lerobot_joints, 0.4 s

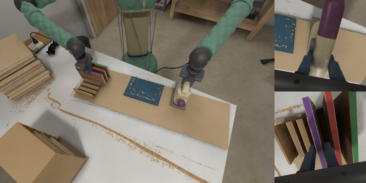R joints 74 64 -84 112 80 -84 -17, 707 -372 934, 0 0 -100, -91 42 0, 22. L joints 93 39 -101 85 -87 81 -158, 895 218 991, 0 0 -100, 42 91 0, 34. Torso joints 721. Base. Camera 1306 -76 1669, -49 1 -87, 8 100 -3
{"right_j1.pos": 74.2, "right_j2.pos": 64.0, "right_j3.pos": -84.1, "right_j4.pos": 111.5, "right_j5.pos": 79.8, "right_j6.pos": -84.3, "right_j7.pos": -17.3, "right_grip.pos": 20, "left_j1.pos": 93.0, "left_j2.pos": 38.5, "left_j3.pos": -101.2, "left_j4.pos": 85.5, "left_j5.pos": -87.3, "left_j6.pos": 80.5, "left_j7.pos": -158.5, "left_grip.pos": 31, "t1.pos": 721.2, "forward.pos": 0.0, "left.pos": 0.0, "turn_left.pos": 0.0}

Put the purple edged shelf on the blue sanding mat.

{"right_j1.pos": 73.9, "right_j2.pos": 64.0, "right_j3.pos": -84.1, "right_j4.pos": 111.4, "right_j5.pos": 79.6, "right_j6.pos": -84.0, "right_j7.pos": -17.4, "right_grip.pos": 0, "left_j1.pos": 93.2, "left_j2.pos": 38.6, "left_j3.pos": -101.1, "left_j4.pos": 85.5, "left_j5.pos": -87.2, "left_j6.pos": 80.9, "left_j7.pos": -158.6, "left_grip.pos": 22, "t1.pos": 721.7, "forward.pos": 0.0, "left.pos": 0.0, "turn_left.pos": 0.0}
